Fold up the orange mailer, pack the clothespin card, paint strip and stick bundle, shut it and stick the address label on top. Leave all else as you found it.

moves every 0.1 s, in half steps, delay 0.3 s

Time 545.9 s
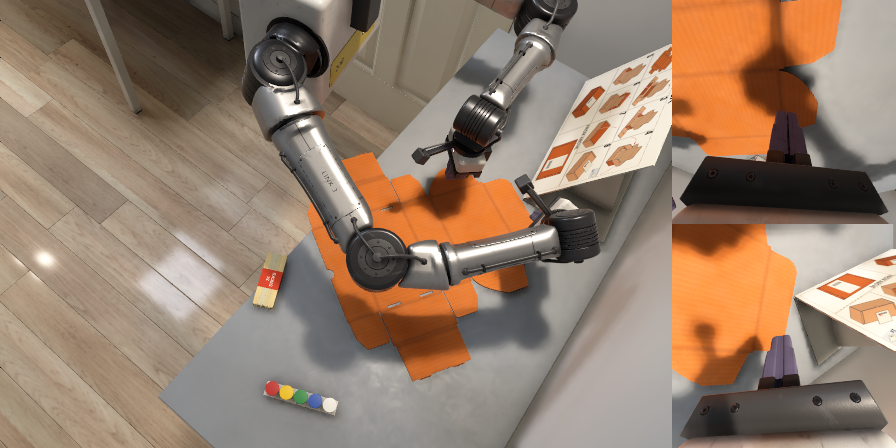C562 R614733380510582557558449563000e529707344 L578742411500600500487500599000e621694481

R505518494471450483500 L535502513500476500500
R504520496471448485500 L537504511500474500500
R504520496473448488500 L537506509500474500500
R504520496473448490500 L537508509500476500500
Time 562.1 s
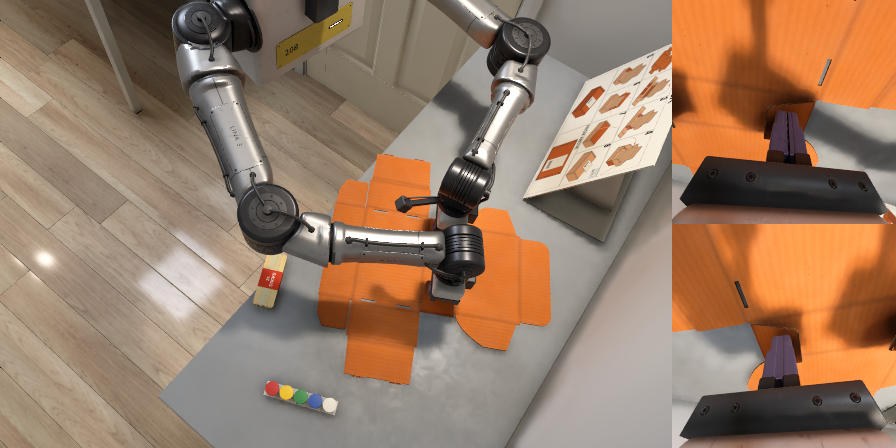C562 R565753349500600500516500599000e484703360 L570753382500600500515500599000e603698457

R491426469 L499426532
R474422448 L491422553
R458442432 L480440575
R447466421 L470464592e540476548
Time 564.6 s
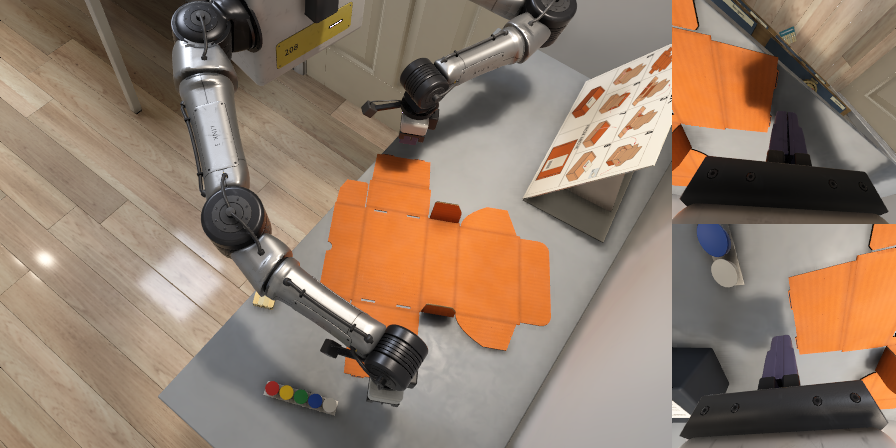C562 R534747302500600500516500599000e472698355 L555747436500600500515500599000e621697483

R499540506 L500540498
R504526504 L501526494
R501514506 L501514492
R501506508 L499506490
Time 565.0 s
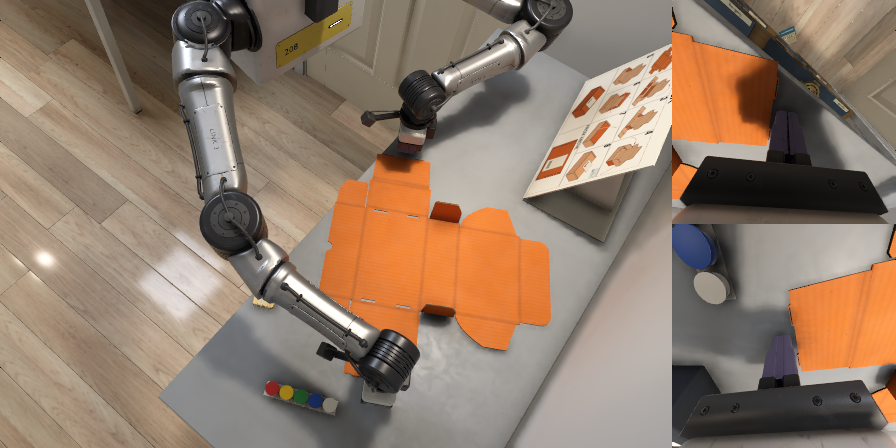C562 R532755303500600500517500599000e470702355 L555755436500600500516500599000e621700484

R501502510 L497502490
R501500508 L497500488
R501498508 L497500490
R501490510 L497492490
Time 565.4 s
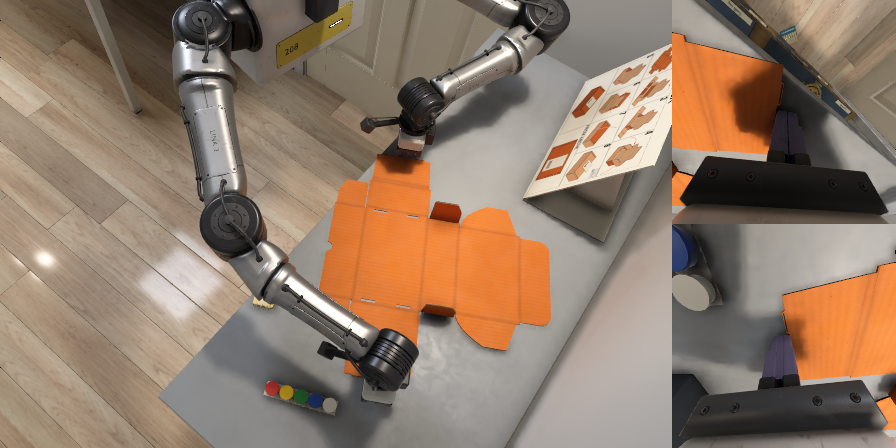C562 R533758305500600500516500599000e470704355 L555758434500600500516500599000e620703483

R503482510e492486497 L497482490
R505480510 L499476488
R507480513 L499476488
R505480514 L499478488
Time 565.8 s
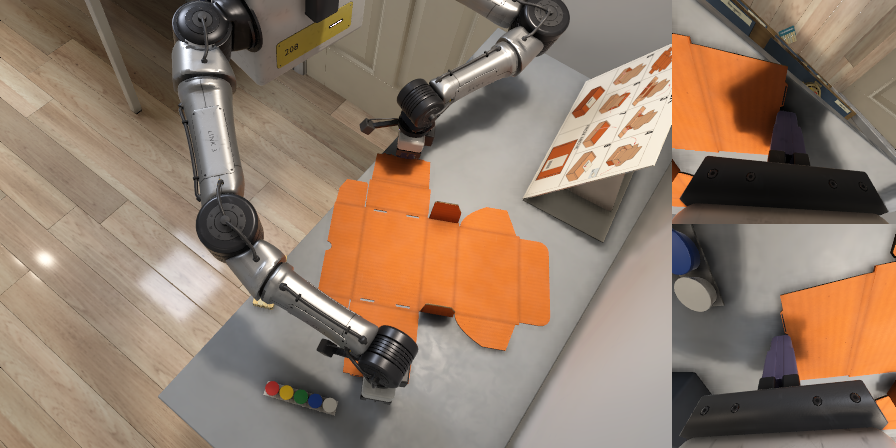C562 R532757305500600499517501599000e468704355 L555757434500600501516499599000e620703482

R505482514 L499478488
R505484514 L499480486
R505484516 L499480484
R506480523 L498478480
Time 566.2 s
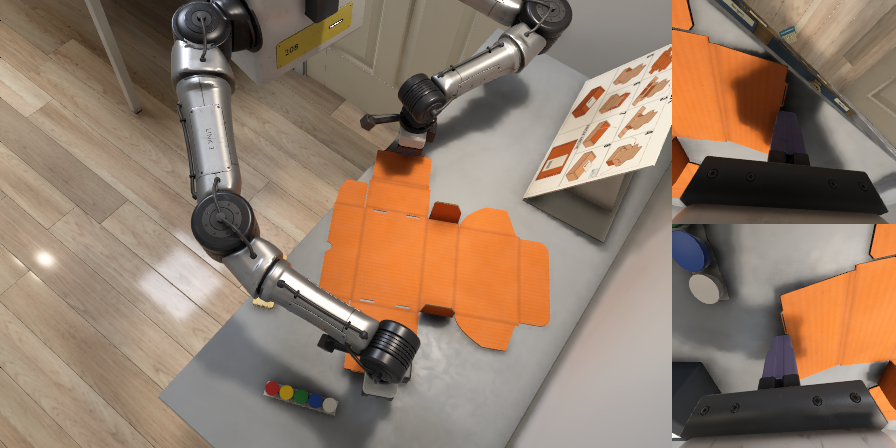C562 R533752306500600499517501599000e467701354 L555753433500600501516499599000e620700481

R506478529 L496474474
R507480533 L495476469
R508486529 L496484472
R504510504 L500508498
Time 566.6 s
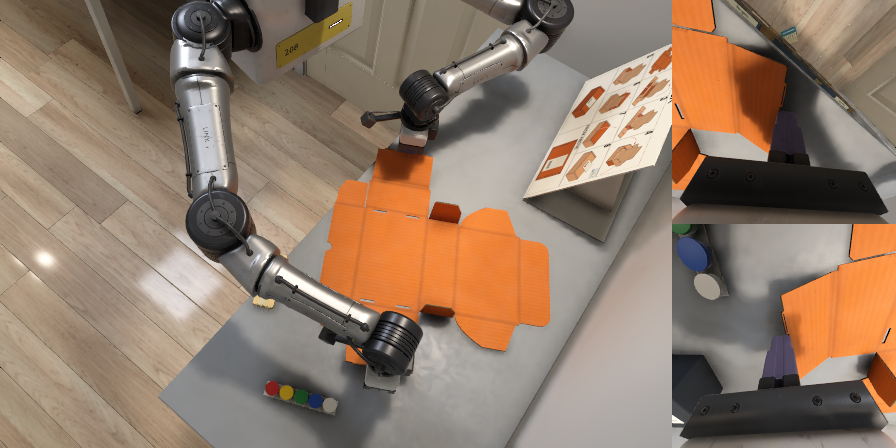C562 R533747308500600499517501599000e465699354 L554748430500600501516499599000e619698479

R498530478 L504530526
R491534465 L502532544
R483524468 L492522543e510508521
R453504492 L458504522
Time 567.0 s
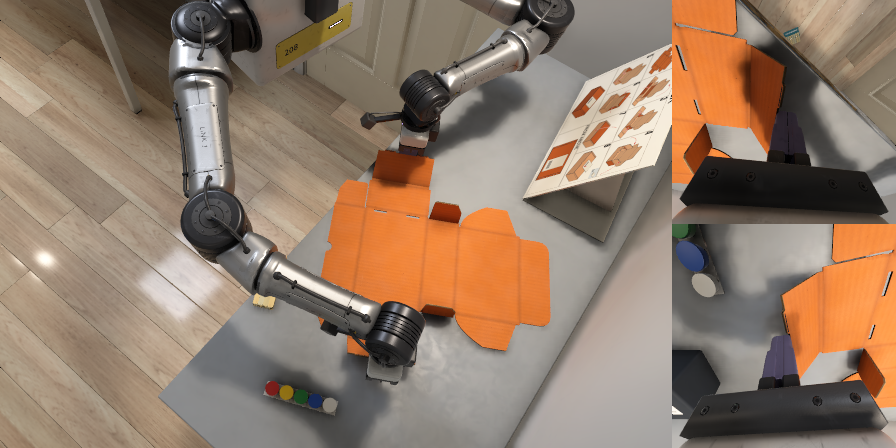C562 R534746310500600499517501599000e464698353 L554746428500600500516500599000e618696477

R424492522e401496485 L422492495
R417490551e382496490 L406492468
R432494572e394494497 L414496446
R452498588 L429496436
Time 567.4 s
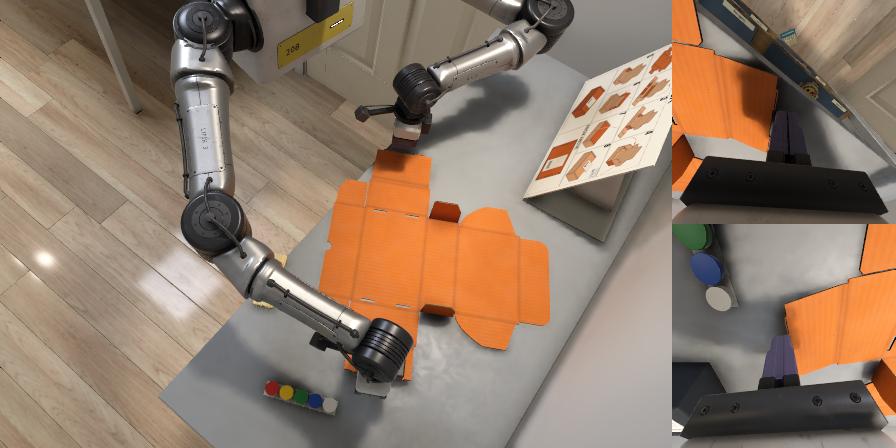C562 R527749307500600500516500599000e463700353 L549749435500600500516500599000e619698479

R464500587 L440498433
R477500556 L462500455
L485500485
R502500504
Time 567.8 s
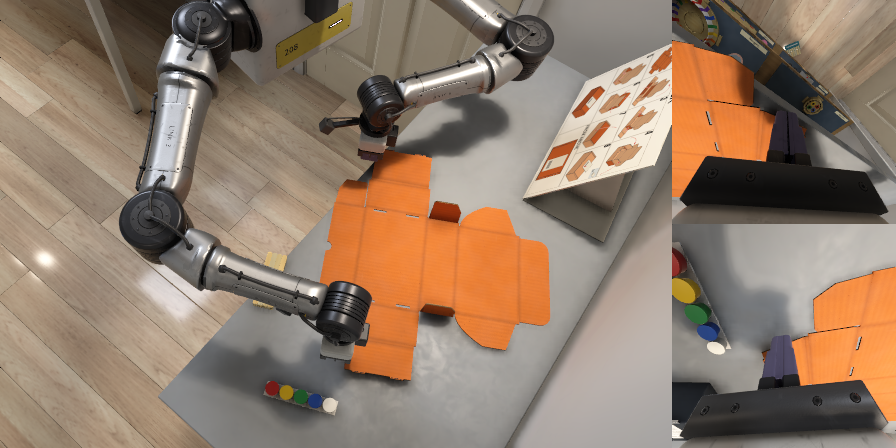C562 R514748322500600499516500599000e440699353 L531748423500600500516500599000e606699461

hold
hold
hold
hold
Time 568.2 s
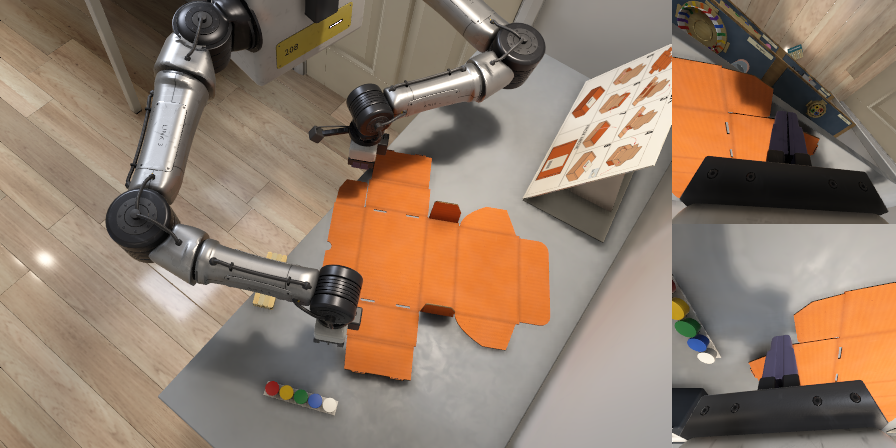C562 R512748327500600500516500599000e435700353 L528748420500600500516500599000e601700456

R500498498
hold
hold
hold
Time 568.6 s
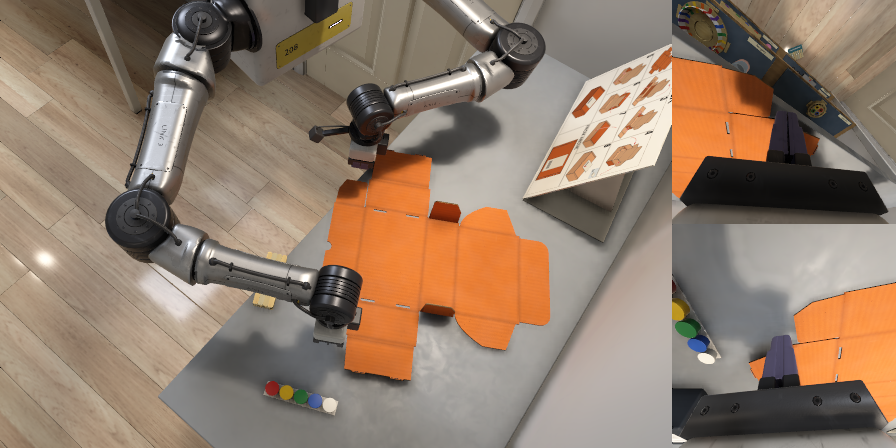C562 R512748327500600500516500599000e435700353 L528748420500600500516500599000e601700456

hold
R498520500 L496520498
R496540500 L492538495
R496546502 L492544497
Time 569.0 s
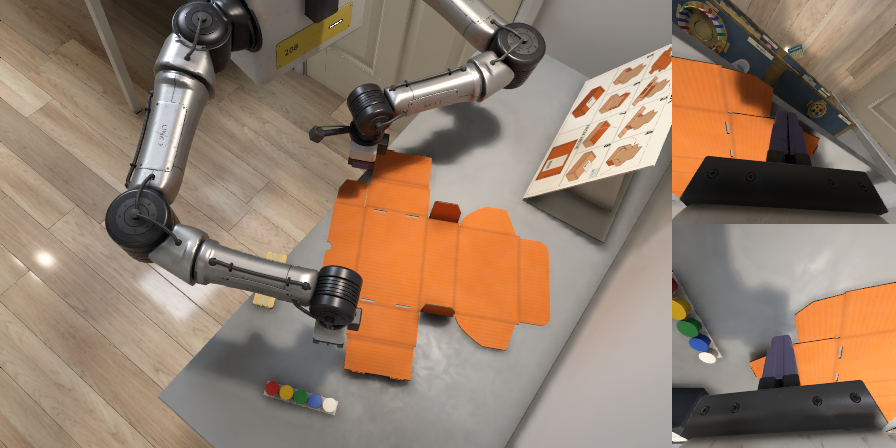C562 R512748327500600500516500599000e435700353 L528748420500600500516500599000e601700456

R500538504 L496538498
R502526504 L500526496
R501514506 L501514494
R501506508 L499506492
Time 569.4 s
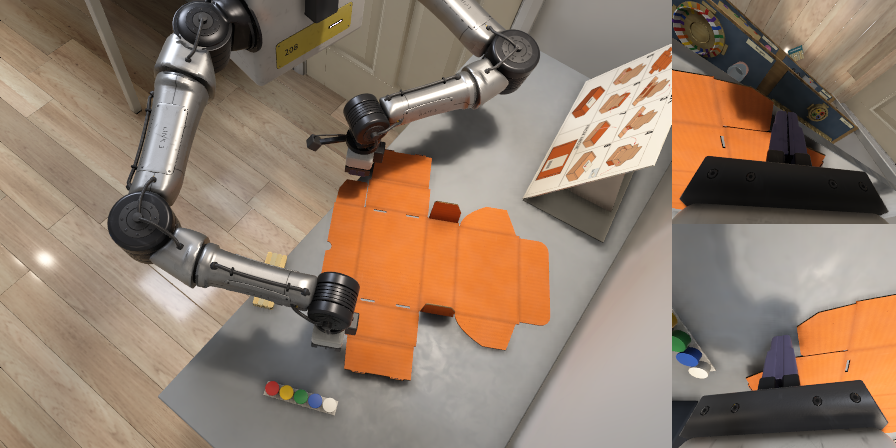C562 R511755327500600500516500599000e435702354 L527755419500600500516500599000e600704455

R501502508 L499502490
R501500508 L499500490
R501498506500498500500 L499498492
R501490506500498500500 L499490494
